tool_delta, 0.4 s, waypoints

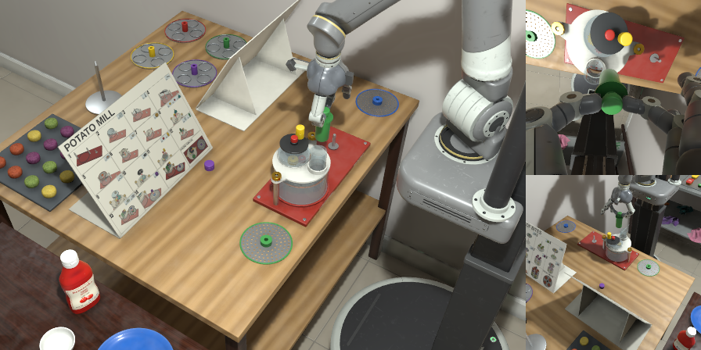R 159 1091 1273, 2 100 6, 39 -7 92, 23, tips 0 -26 158, 30 95 176, 0 20 160, -30 94 176. Camera 1373, 0 72 69, 100 0 0

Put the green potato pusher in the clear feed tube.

R498467504501499500486t500505498i500500500m500493497r500500500
